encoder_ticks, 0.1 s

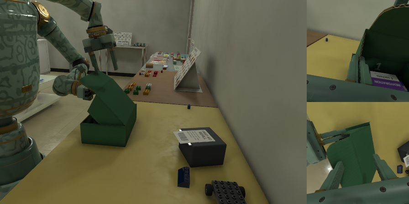R joints 113 7 -104 95 117 -92 27, 473 27 1018, 24 -1 -97, 97 -1 24, 66. L joints 39 29 -87 114 -22 -102 123, 465 85 903, 100 0 -8, 0 -100 -2, 2. Torso joints 324. Base. Camera 731 -756 1176, -8 94 -33, 99 10 5
3329,2122,867,3133,3379,1002,2351,66,2487,2380,1060,3344,1802,889,3450,2,324,0,0,2048

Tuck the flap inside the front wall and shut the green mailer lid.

3320,2120,835,3198,3280,1034,2425,66,2487,2379,1064,3346,1809,888,3445,0,324,0,0,2048
